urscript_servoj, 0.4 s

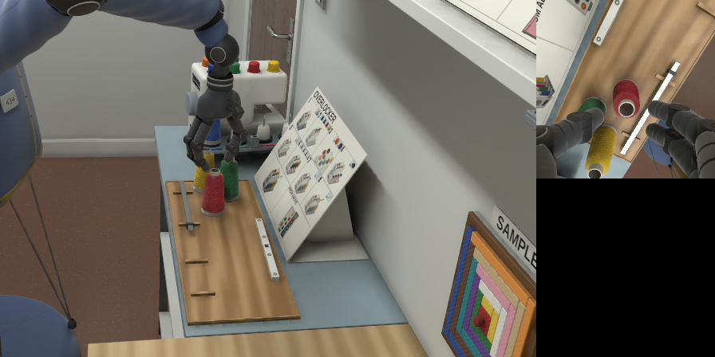R joints 134 31 -123 116 -67 30 -47, 671 -143 150, -1 0 -100, -79 -61 1, 52, tips 0 -38 176, 15 36 178, -15 37 178. Torso joints 469. Base. Camera 786 -1750 905, 1 90 -45, 100 3 8
servoj([2.3441, 0.5354, -2.1551, 2.0229, -1.1629, 0.5253, -0.8262])
rq_move(168)
set_thumb([0.000, -0.038, 0.176])
set_index([0.015, 0.036, 0.178])
set_middle([-0.015, 0.037, 0.178])
set_torso([0.469])
set_base([0.000, 0.000, 0.0000])

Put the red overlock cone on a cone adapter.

servoj([2.2938, 0.5384, -2.1750, 2.0398, -1.1315, 0.4605, -0.8111])
rq_move(169)
set_base([0.000, 0.000, 0.0003])
